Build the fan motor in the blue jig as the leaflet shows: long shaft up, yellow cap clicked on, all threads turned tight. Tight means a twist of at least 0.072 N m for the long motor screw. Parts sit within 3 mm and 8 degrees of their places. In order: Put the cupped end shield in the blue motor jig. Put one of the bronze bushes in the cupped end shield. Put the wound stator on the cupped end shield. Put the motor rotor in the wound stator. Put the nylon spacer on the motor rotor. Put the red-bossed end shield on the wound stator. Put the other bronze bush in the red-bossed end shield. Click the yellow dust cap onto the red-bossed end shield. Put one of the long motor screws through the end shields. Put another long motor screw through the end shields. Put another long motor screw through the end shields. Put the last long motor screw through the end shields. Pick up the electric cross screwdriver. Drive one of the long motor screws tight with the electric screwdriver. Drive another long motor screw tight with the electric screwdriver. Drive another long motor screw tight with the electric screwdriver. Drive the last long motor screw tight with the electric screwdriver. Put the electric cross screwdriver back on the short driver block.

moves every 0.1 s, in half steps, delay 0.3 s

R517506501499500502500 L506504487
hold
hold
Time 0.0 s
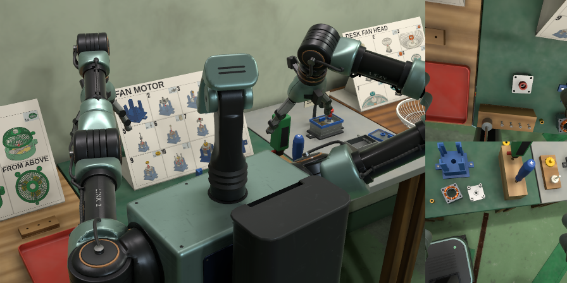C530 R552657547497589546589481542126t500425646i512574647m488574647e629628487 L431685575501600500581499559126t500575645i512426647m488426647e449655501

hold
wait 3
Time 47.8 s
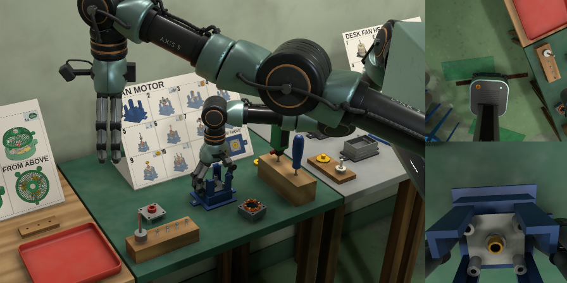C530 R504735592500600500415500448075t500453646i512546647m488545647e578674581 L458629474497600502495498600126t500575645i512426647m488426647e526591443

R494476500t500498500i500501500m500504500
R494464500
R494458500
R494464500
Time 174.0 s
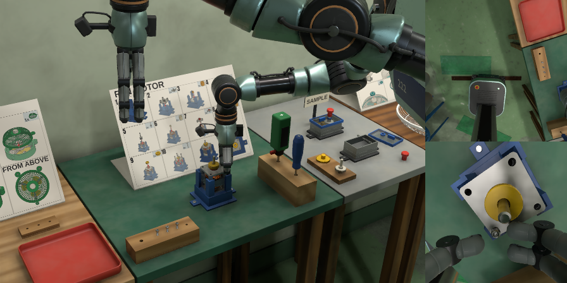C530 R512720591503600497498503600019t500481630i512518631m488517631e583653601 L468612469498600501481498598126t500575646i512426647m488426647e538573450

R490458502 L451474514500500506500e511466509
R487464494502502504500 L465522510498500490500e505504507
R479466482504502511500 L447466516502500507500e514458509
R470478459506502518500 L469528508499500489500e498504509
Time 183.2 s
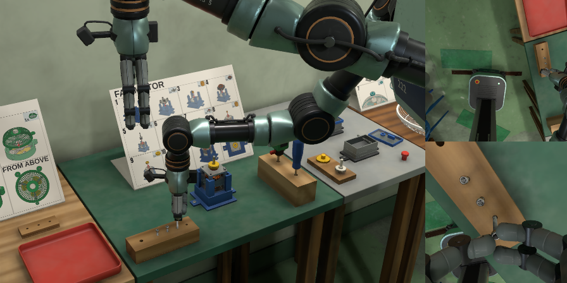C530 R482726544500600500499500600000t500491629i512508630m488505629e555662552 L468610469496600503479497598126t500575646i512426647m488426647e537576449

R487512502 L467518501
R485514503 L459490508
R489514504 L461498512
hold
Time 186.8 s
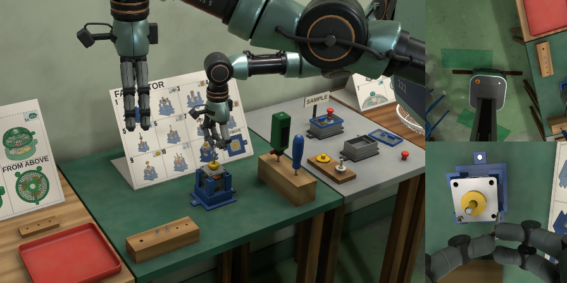C530 R505708602500600499449500586000t500490630i512507631m488505629e578645607 L468611469498600502479498598126t500575645i512426647m488426647e537575449

hold
hold
hold
R491510508500502497500
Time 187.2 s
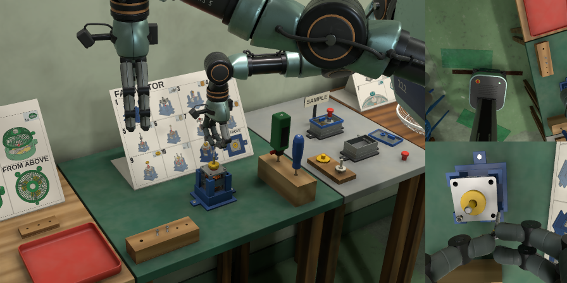C530 R505708602500600500448500586000t500490630i512507631m488505629e579645607 L468611469498600502479498598126t500575645i512426647m488426647e537574449

R492512506496502492500
R495514506495500490500
R495514506496500492500
R494516508
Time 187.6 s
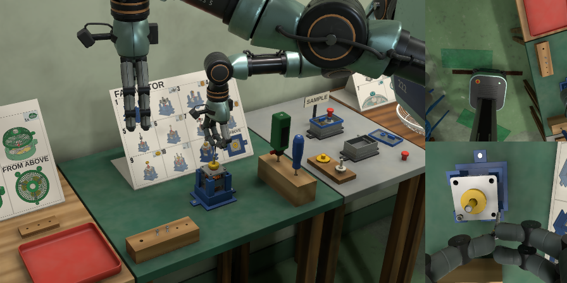C530 R506709602504600498449504586000t500490630i512507631m488505629e577646606 L468611469498600502479498598126t500575645i512426647m488426647e537574449

R491518508
hold
hold
hold
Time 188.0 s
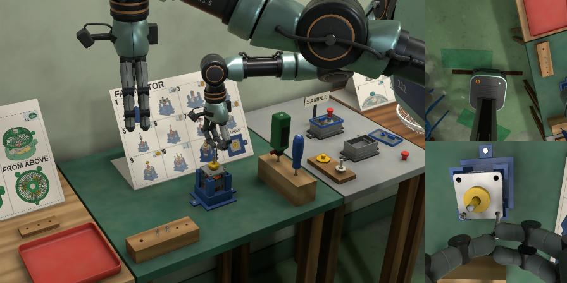C530 R506711602507600496448507585000t500490630i512507631m488505629e576647604 L468611469498600502479498598126t500575645i512426647m488426647e537574449

R492518506
R492528506
R491534508
R491534508
R491536508
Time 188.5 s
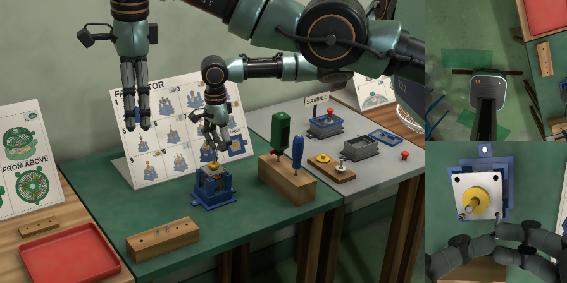C530 R507713601507600496448507585000t500490630i512507631m488505629e576648603 L468611469498600502479498598126t500575645i512426647m488426647e537574449

R491534508
R491528508
R492522506
R492516506
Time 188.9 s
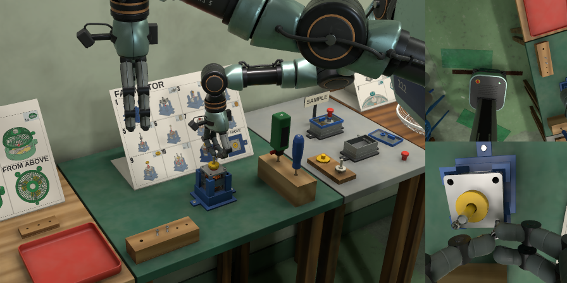C530 R506718601507600496448507585000t500490630i512507631m488505629e575651600 L468611469498600502479498598126t500575645i512426647m488426647e537574449

hold
hold
Ri500497498
Rt500501499i500499499
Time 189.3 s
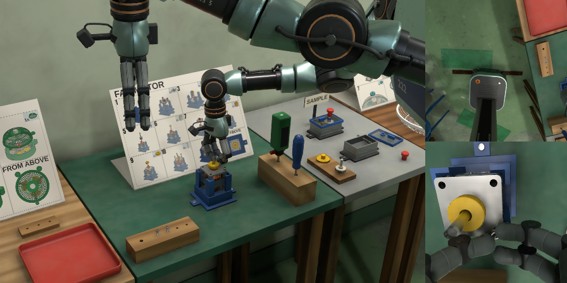C530 R506721601507600496448507585000t500490630i512508631m488505629e575652599 L468611469498600502479498598126t500575645i512426647m488426647e537574449

Rt500499500i500501500m500501500
R492506509t500497500i500502500m500503500
Rt500496500i500504500m500504500
R492506506t500495500i500505500m500505500
R492506506t500493500i500509500m500510501
Ri500507499
Rm500507501
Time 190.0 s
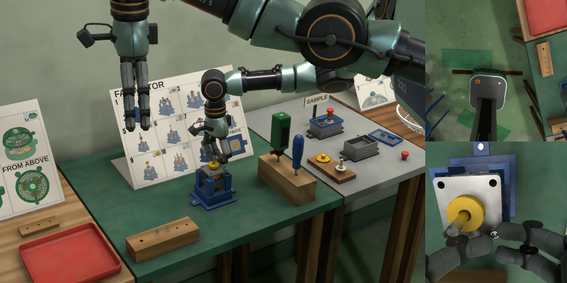C530 R506721602507600496448507585004t500487630i512510631m488507629e575652599 L468611469498600502479498598126t500575645i512426647m488426647e537574449

Ri500501500
hold
hold
hold
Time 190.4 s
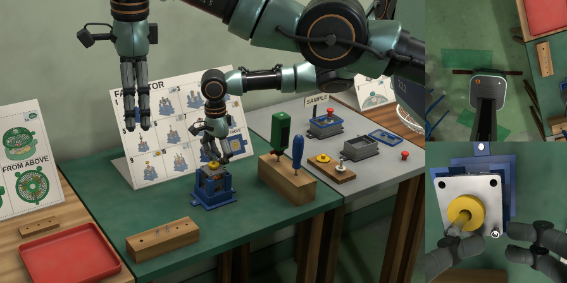C530 R506721601507600496448507585018t500481630i512518630m488516630e575652599 L468611469498600502479498598126t500575645i512426647m488426647e537574449

Rt500500499
R492506506
hold
R492504506
R491502508
R491498508
R491488508
R494476508
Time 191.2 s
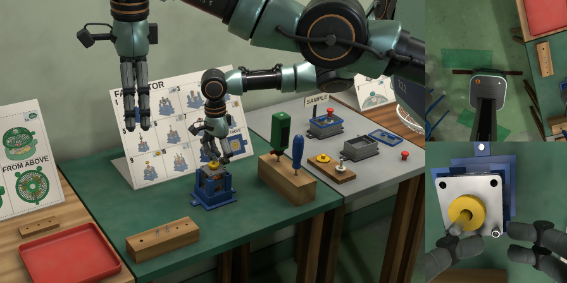C530 R506720601507600496448506585019t500481629i512517631m488517630e575651600 L468611469498600502479498598126t500575645i512426647m488426647e537574449

R492464506
R489458504
R485458493500498506500
R480464478502496510500
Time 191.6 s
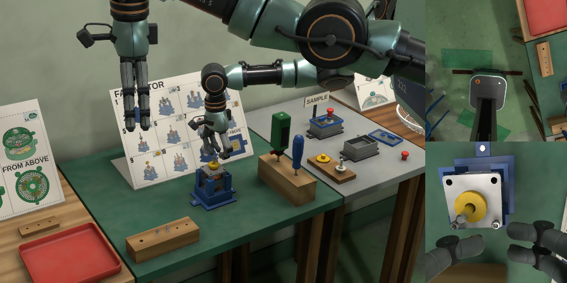C530 R506714602506600497448506585019t500481629i512517631m488517630e576649603 L468611469498600502479498598126t500575645i512426647m488426647e537574449

R469474453504490517500
R455480433508484522500
R447494421508480522500
R443504415507478519500
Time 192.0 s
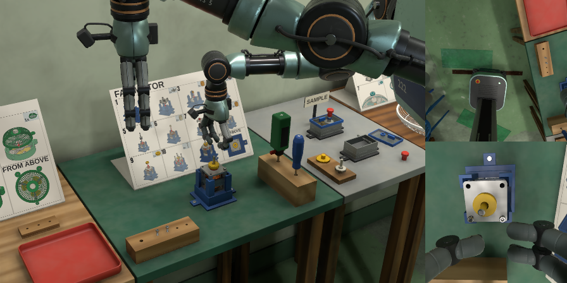C530 R503704594498600499443500582019t500481629i512517631m488517630e577647605 L468611469498600502479498598126t500575645i512426647m488426647e537574449

R440518416507476514500
R439526417506476508500
R441534421504478501500
R444540421503478497500
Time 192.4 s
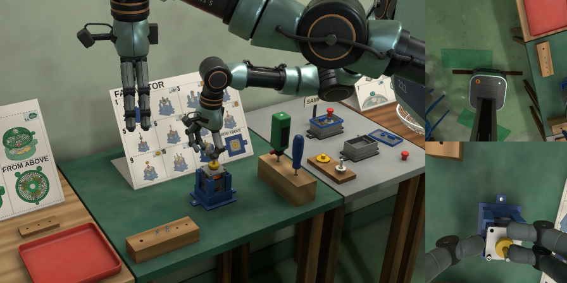C530 R494704577487599502432490573019t500481629i512517631m488517630e573659589 L468611469498600502479498598126t500575645i512426647m488426647e537574449

R447546421504480493500
R448550419502480488500
R451550419499482486500
R459548428499486486500
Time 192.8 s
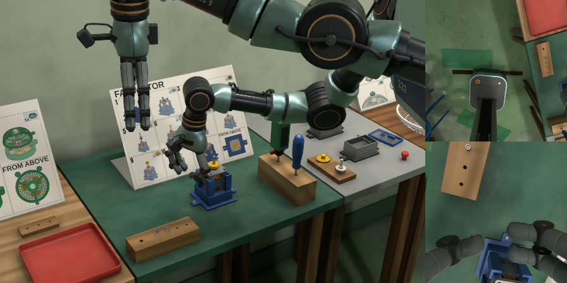C530 R483711560488599502421489560019t500481629i512517631m488517630e563664567 L468611469498600502480498598126t500575645i512426647m488426647e537574449

R467546443499490489500
R475542461499492492500
R484536481
R490532494
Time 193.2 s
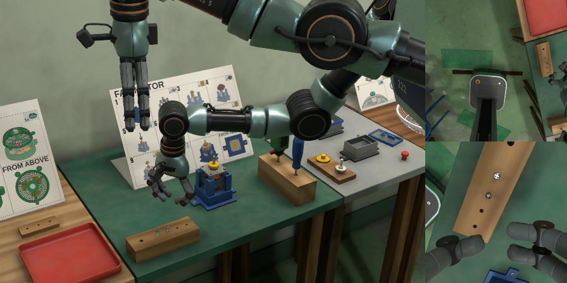C530 R475720544498600501414498551019t500481629i512517631m488517630e550660551 L468611469498600502479498598126t500575645i512426647m488426647e537574449

R492524501
hold
hold
hold
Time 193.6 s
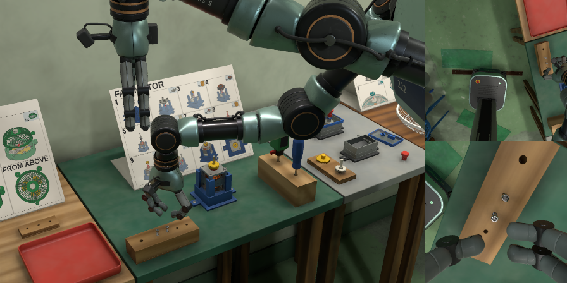C530 R475725542500600501413499550019t500481629i512517631m488517630e548658549 L468611469498600502480498598126t500575645i512426647m488426647e537574450

hold
hold
R492508501
hold
